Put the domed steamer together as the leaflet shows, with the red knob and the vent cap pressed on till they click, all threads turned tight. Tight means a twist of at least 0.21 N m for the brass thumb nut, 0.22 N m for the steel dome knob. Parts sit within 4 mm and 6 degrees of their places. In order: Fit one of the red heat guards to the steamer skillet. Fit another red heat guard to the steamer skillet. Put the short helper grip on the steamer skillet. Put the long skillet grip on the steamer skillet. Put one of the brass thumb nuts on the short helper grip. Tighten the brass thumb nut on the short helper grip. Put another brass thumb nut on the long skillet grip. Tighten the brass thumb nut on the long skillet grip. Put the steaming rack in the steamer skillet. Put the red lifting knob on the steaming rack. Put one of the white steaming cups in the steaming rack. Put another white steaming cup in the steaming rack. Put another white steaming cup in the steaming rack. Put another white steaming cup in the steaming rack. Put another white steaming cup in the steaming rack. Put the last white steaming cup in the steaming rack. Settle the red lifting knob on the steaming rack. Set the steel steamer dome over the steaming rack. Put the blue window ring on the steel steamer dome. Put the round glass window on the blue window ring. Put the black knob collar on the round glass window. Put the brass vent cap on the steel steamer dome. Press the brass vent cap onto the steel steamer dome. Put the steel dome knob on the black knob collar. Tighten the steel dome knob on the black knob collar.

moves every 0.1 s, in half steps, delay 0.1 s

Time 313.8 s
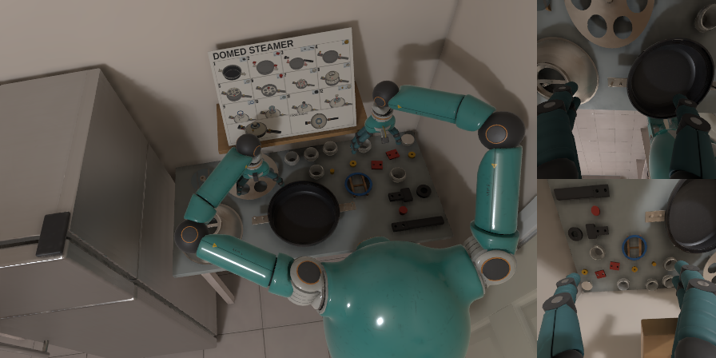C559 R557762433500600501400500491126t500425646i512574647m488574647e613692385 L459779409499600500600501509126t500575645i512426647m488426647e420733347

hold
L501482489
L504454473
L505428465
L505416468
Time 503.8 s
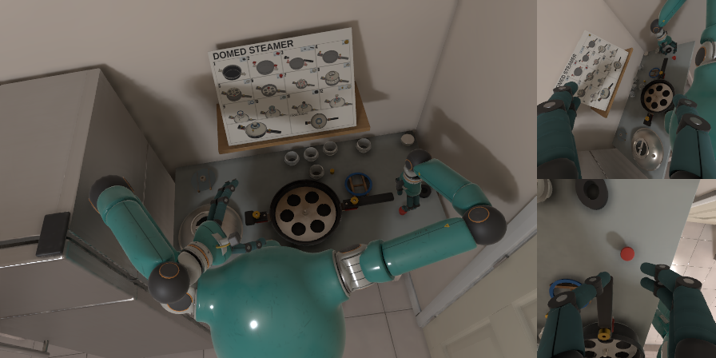C559 R584814406500600498531498405041t500470645i512527647m488527646e602724342 L464689339547545576537568437126t500575645i512426647m488426647e390679351

R500544500500490497500t500502500i500498500m500498500
Rt500499501i500503501m500503501
hold
hold
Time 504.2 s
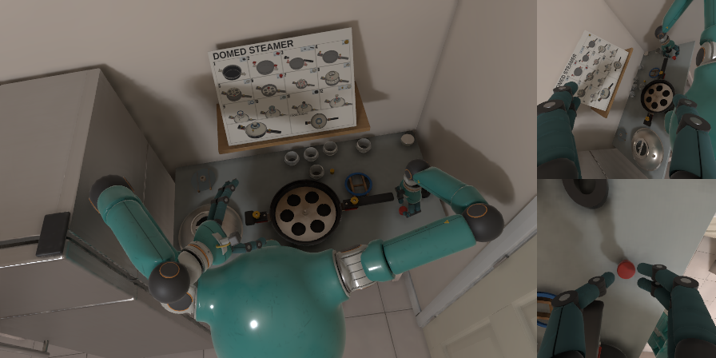C559 R585822406501600498537498407035t500473645i512525646m488525646e603727344 L464689339547545576537568437126t500575645i512426647m488426647e390679350

R498512501
R498526504
R500528503
R500522500
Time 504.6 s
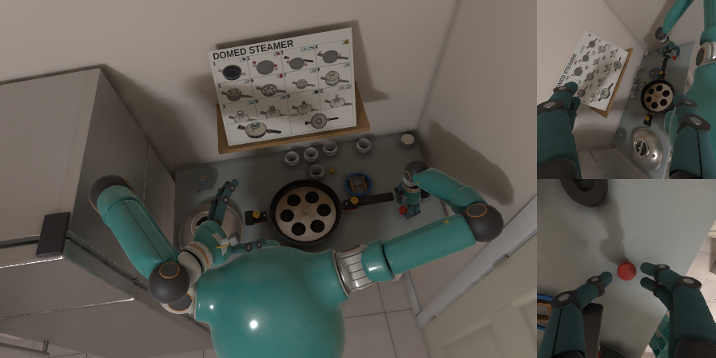C559 R585826406501600498537498407038t500472645i512527647m488527646e604729346 L464689339547545576537568437126t500575645i512426647m488426647e390679351

R500512500
R500504500
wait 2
R500500500t500504500i500495500m500495500
hold
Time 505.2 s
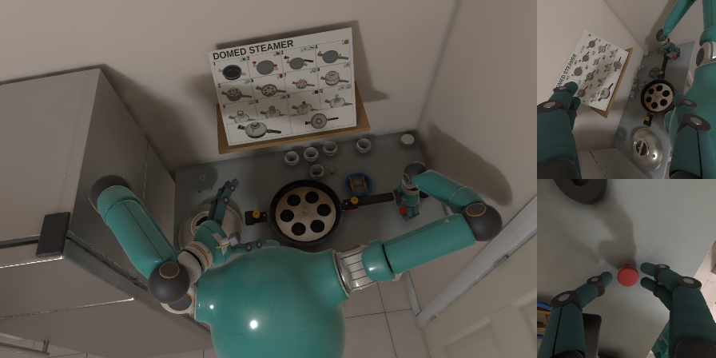C559 R585827406501600499537498407038t500472645i512527647m488527646e604730346 L464689339547545576537568437126t500575645i512426647m488426647e390679350

Rt500504500i500495500
Rt500504500i500495500m500495500
Rt500504500i500495500m500496500
Rt500504500i500495500m500496500
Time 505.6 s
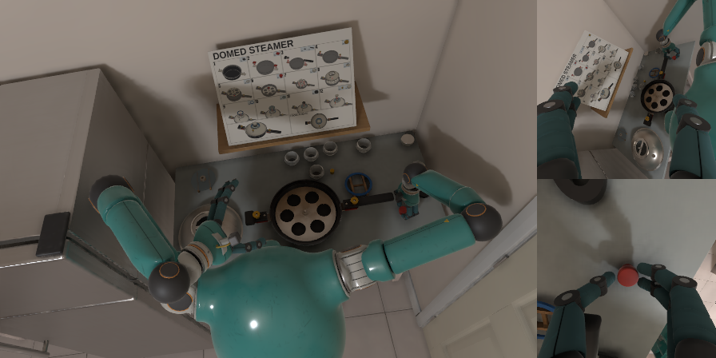C559 R585827406501600499537498407026t500478645i512520647m488521646e604730346 L464689339547545576537568437126t500575645i512426647m488426647e390679351

Rt500504500i500495500m500495500
Rt500499500i500499500
Rt500506498i500494498m500495499
Rt500522491i500483493m500485494
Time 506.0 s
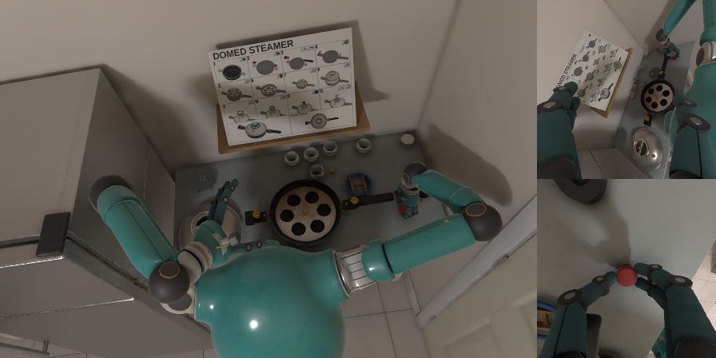C559 R585827406501600499537498407023t500478645i512518647m488518647e604730346 L464689339547545576537568437126t500575645i512426647m488426647e390679351

Rt500535481i500473487m500475488
Rt500529485i500478490m500479490
Rt500527486i500477490m500478491
hold
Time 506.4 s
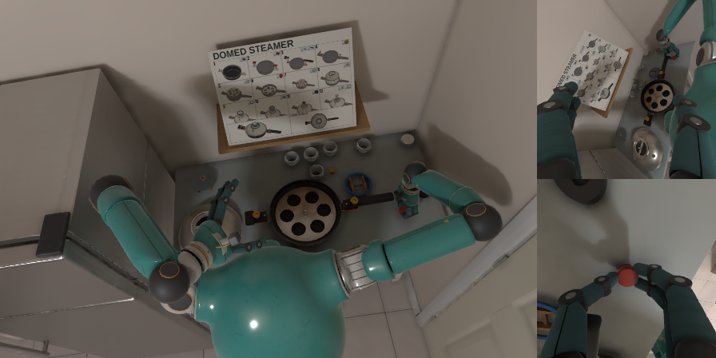C559 R585827406501600499537498407018t500482644i512517646m488517646e604730346 L464689339547545576537568437126t500575645i512426647m488426647e390679351

hold
R500468500500496500500
R500434500500484500500
R498412501500454500500
R493406501498424501500e492468468
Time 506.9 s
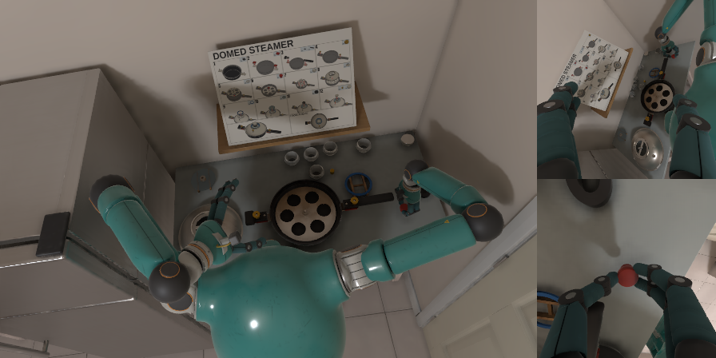C559 R585818406501600499546498411018t500482644i512517646m488517646e602724342 L464689339547545576537568437126t500575645i512426647m488426647e390679350

R474412500498410501500
R449426500498408501500t500530484i500474488m500475488
R423456500498408501500t500533481i500471486m500472486
R408486500498410501500t500536478i500468484m500469484
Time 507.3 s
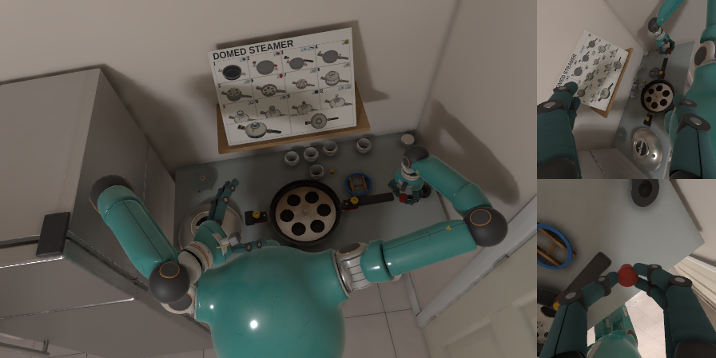C559 R577800406502600499591498458018t500482644i512517646m488517646e601722340 L464689339547545576537568437126t500575645i512426647m488426647e390679350

R399502499498410501500
R398506500501408502500
R398506500501408502500
R399506499500410500500
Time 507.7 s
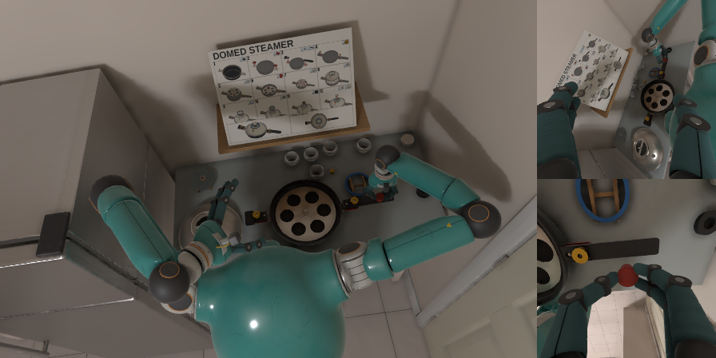C559 R555800406503600501596497527018t500482644i512517646m488517646e603734353 L464689339547545576537568437126t500575645i512426647m488426647e390679351

R398506497498410501500e481574592
R399506499498410501500e468568595
R398506500501410502500e452564597
R396508499500410503500e441558596
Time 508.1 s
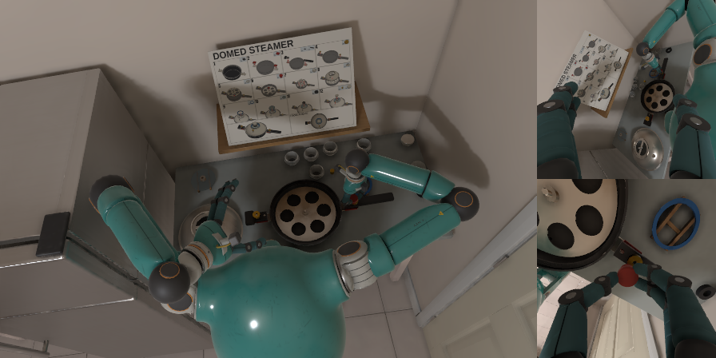C559 R532801406502600502557497582018t500482644i512517646m488517646e597750374 L464689339547545576537568437126t500575645i512426647m488426647e390679350

R398508497500410503500
R399506499501410502500
R399506499501410502500
R403512498501412502500e417516566
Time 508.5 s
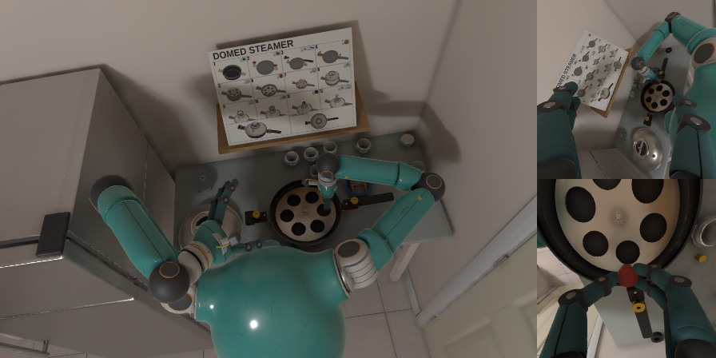C559 R510803406499600504492496600018t500482644i512517646m488517646e580760394 L464689339547545576537568437126t500575645i512426647m488426647e390679350

R425526499500422503500e438502544
R452534500498438501500e462510523
R479524499501466502500
hold
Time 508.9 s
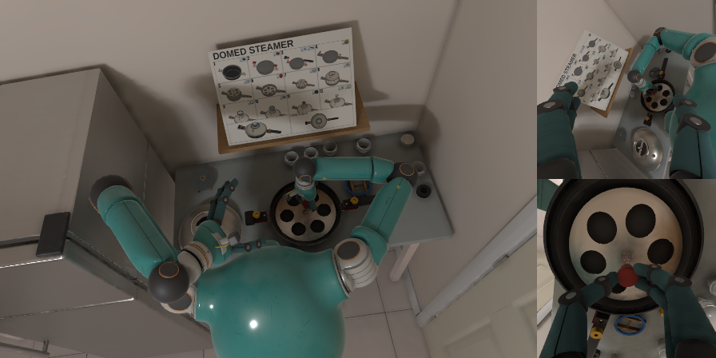C559 R495808406498600503442496581018t500482644i512517646m488517646e570762400 L464689339547544576537569437126t500575645i512426647m488426647e390678350

hold
hold
R502516499
R502530496503500500500
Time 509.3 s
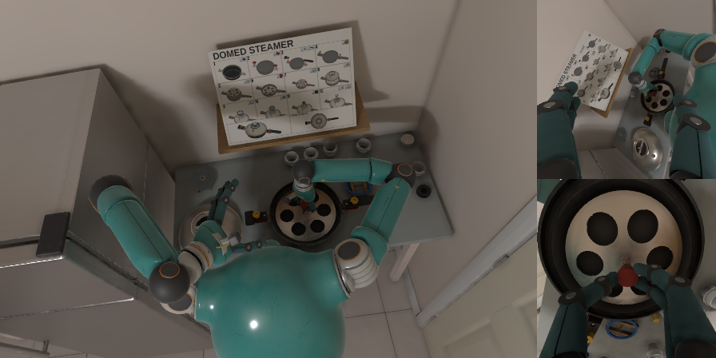C559 R495809406497600504441495581018t500482644i512517646m488517646e571763400 L464689339547545576537568437126t500575645i512426647m488426647e390679350

R500524497
hold
hold
hold
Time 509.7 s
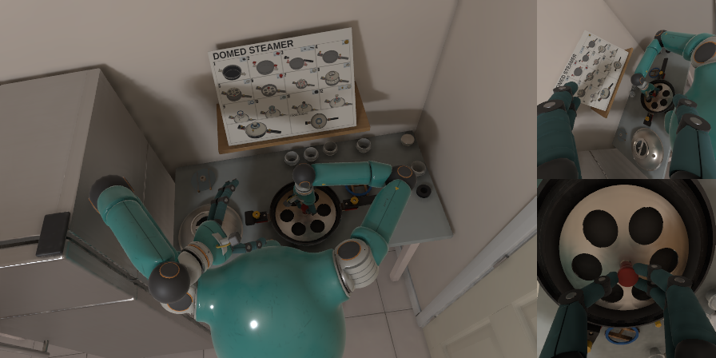C559 R495813406497600505441495581018t500482644i512517646m488517646e571764399 L464689339547545576537568437126t500575645i512426647m488426647e390679350

R500502500
R500506500
R500510500
R500512500
R500500500
